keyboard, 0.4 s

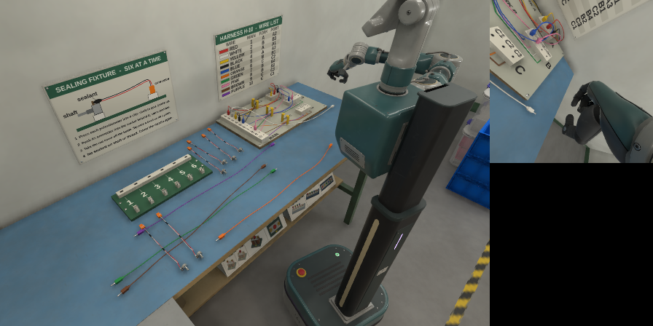R 456 669 1401, 30 91 29, -69 0 72, 9, tips 18 30 106, 18 64 107, 6 44 74, -10 40 66, -21 39 59. Base. Camera 1608, -1 65 76, 100 1 0

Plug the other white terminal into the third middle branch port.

> d3 f71 s4 k1
